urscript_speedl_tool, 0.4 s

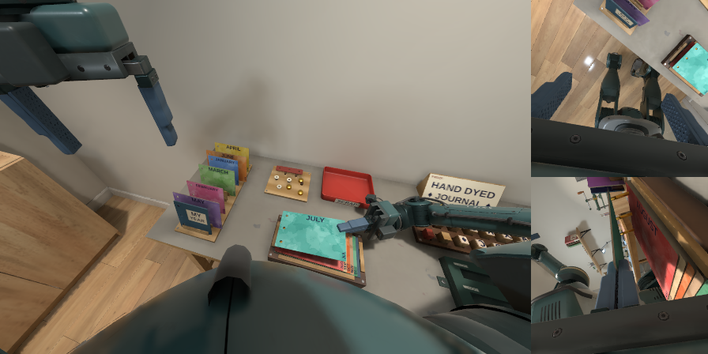R 202 430 221, -98 12 -16, 13 99 -4, 1. L -184 128 189, 0 100 0, 99 0 14, 110. Base. Head -8 47. Camera 528, 0 73 69, 100 0 0

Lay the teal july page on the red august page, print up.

speedl(in_tool([0.002, 0.023, 0.006, -0.12, 0.00, 0.05]), a=5) # right
rq_move(255) # right
speedl(in_tool([0.000, 0.000, 0.000, 0.00, 0.00, 0.00]), a=5) # left
rq_move(0) # left
set_base([0.000, 0.000, 0.000])
set_head([0.00, 0.00])
